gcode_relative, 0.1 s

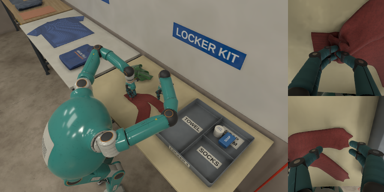R 557 -9 877, 0 1 -100, 19 -98 -1, 67, tips 0 -43 146, 12 41 146, -12 41 147. L 414 203 822, 0 -1 -100, 27 -96 1, 0, tips 0 9 145, 12 -2 147, -12 -2 146. Base. Camera 38 -748 1856, 31 62 -72, 88 -48 -3

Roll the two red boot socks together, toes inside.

T1 G91 G1 X-0.2 Y-0.1 Z-0.8 A0.0 B0.0 C0.0 S65.7
T1 M100 (thumb) 0.0 1.1 0.1
T1 M100 (middle) 0.0 -1.4 0.4
